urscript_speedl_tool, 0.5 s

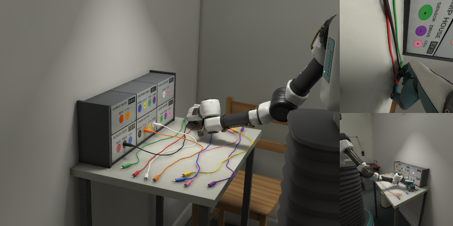R 151 617 1810, 38 60 70, -87 -3 49, 1, tips 17 35 106, 18 57 108, 7 44 64, -10 41 57, -21 41 52. Base. Camera 621, 1 30 95, 100 -2 0

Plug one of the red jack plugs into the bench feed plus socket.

speedl(in_tool([-0.097, 0.011, -0.094, -0.30, -0.03, -0.30]), a=5)
rq_move(253)
set_thumb([0.000, -0.007, 0.004])
set_index([-0.001, 0.006, 0.004])
set_middle([0.000, 0.002, -0.003])
set_ring([-0.001, 0.003, -0.002])
set_little([-0.001, 0.002, -0.002])
set_base([0.000, 0.000, 0.000])
